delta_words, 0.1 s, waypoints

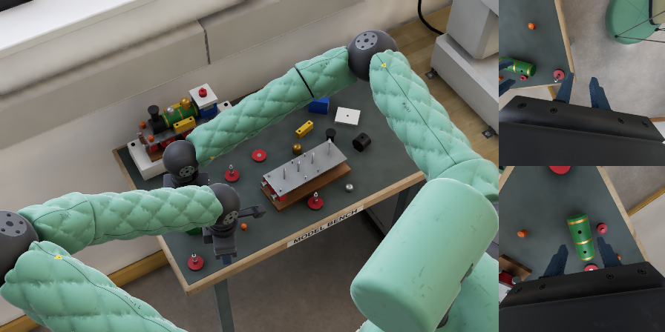R -212 1479 944, 0 100 0, -100 0 -5, 56. L -109 1379 752, 0 100 1, 12 1 -99, 31. Base. Camera 1552, -3 81 59, 100 4 0

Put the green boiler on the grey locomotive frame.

R down 2 tipaway 0 L left 1 ccw 1 tipright 1 B500500499
